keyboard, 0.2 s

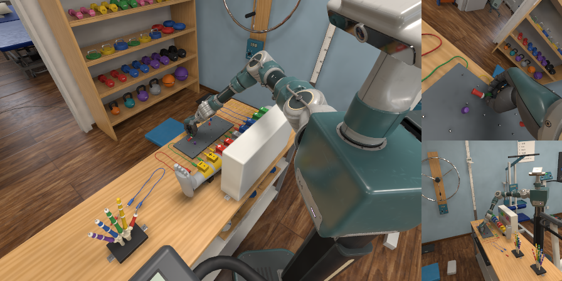R -111 782 892, 1 100 0, -81 1 59, 10, tips 15 35 123, 21 60 125, 4 61 125, -13 60 122, -27 62 110. Base. Camera 1577, 0 68 73, 100 1 0

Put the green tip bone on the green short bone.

> f2 x4 thumb 0 -1 1 index 0 -1 0 middle 0 -2 0 ring 0 -3 0 little 0 -4 0
